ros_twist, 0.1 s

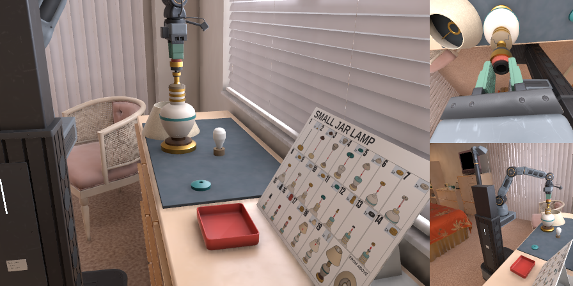R 240 -446 350, 0 0 -100, -98 -19 0, 29. Base. Camera -1107 -350 498, 93 -16 -33, -17 -99 0

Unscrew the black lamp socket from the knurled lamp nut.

twist: {linear: {x: 0.000, y: 0.000, z: 0.000}, angular: {x: 0.00, y: 0.00, z: 0.00}}
gripper: {position: 0.042}
cmd_vel: {linear: {x: 0.000, y: 0.000}, angular: {z: 0.00}}
